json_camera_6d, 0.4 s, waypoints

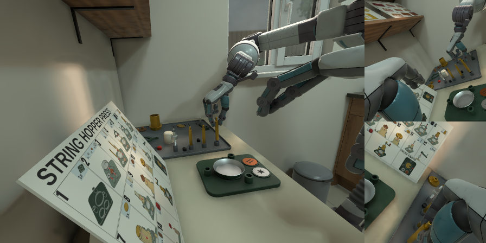R 145 2 702, 7 95 30, -98 13 -18, 0, tips 21 42 153, 24 71 155, 9 55 79. L 206 15 268, -21 76 61, 57 60 -56, 119, tips 21 14 152, 30 -130 154, 6 -130 154. Base. Camera 344, -7 -95 -30
{"right": {"position": [0.145, 0.002, 0.702], "rotation": [0.210, 0.281, -0.937, -0.975, 0.129, -0.180], "gripper": 0.000, "thumb": [0.021, 0.042, 0.153], "index": [0.024, 0.071, 0.155], "middle": [0.009, 0.055, 0.079]}, "left": {"position": [0.206, 0.015, 0.268], "rotation": [0.795, -0.234, 0.560, 0.571, 0.600, -0.560], "gripper": 0.119, "thumb": [0.021, 0.014, 0.152], "index": [0.030, -0.130, 0.154], "middle": [0.006, -0.130, 0.154]}, "base": [0.000, 0.000, 0.000]}

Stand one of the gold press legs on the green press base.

{"right": {"position": [0.116, 0.019, 0.624], "rotation": [0.493, 0.231, -0.839, -0.867, 0.208, -0.452], "gripper": 0.000, "thumb": [0.022, 0.050, 0.151], "index": [0.025, 0.063, 0.153], "middle": [0.009, 0.055, 0.079]}, "left": {"position": [0.205, 0.015, 0.268], "rotation": [0.794, -0.235, 0.560, 0.572, 0.600, -0.559], "gripper": 0.119, "thumb": [0.021, 0.013, 0.152], "index": [0.030, -0.130, 0.154], "middle": [0.006, -0.130, 0.154]}, "base": [0.000, 0.000, 0.000]}
